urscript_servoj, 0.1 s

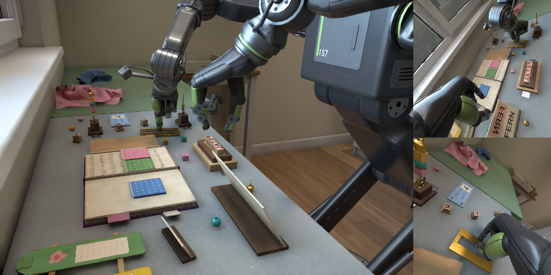R joints 101 22 -128 85 -91 91 -22, 500 -228 20, 1 1 -100, -15 -99 -1, 0, tips 16 39 123, 17 54 124, 7 45 63, -10 42 56, -22 42 51. L joints 119 52 -122 113 91 -40 21, 478 158 149, -1 -1 -100, -76 65 1, 14, tips 15 -26 125, 15 -68 125, 6 -43 74, -10 -40 66, -22 -39 60. Torso joints 345. Base. Camera 681 650 330, -33 -87 -36, -94 34 2
servoj([1.7558, 0.3780, -2.2257, 1.4770, -1.5808, 1.5963, -0.3800]) # right
rq_move(255) # right
set_thumb([0.016, 0.039, 0.123]) # right
set_index([0.017, 0.054, 0.124]) # right
set_middle([0.007, 0.045, 0.063]) # right
set_ring([-0.010, 0.042, 0.056]) # right
set_little([-0.022, 0.042, 0.051]) # right
servoj([2.0764, 0.9080, -2.1328, 1.9777, 1.5809, -0.7021, 0.3743]) # left
rq_move(217) # left
set_thumb([0.015, -0.026, 0.125]) # left
set_index([0.015, -0.068, 0.125]) # left
set_middle([0.006, -0.043, 0.074]) # left
set_ring([-0.010, -0.040, 0.066]) # left
set_little([-0.022, -0.039, 0.060]) # left
set_torso([0.345])
set_base([0.000, 0.000, 0.0000])

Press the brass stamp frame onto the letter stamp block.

servoj([1.7522, 0.3764, -2.2275, 1.4752, -1.5794, 1.5971, -0.3822]) # right
rq_move(247) # right
set_thumb([0.015, 0.030, 0.124]) # right
set_index([0.016, 0.064, 0.125]) # right
set_middle([0.007, 0.044, 0.070]) # right
set_ring([-0.010, 0.040, 0.062]) # right
set_little([-0.021, 0.041, 0.055]) # right
rq_move(216) # left
set_thumb([0.015, -0.026, 0.124]) # left
set_little([-0.021, -0.039, 0.059]) # left
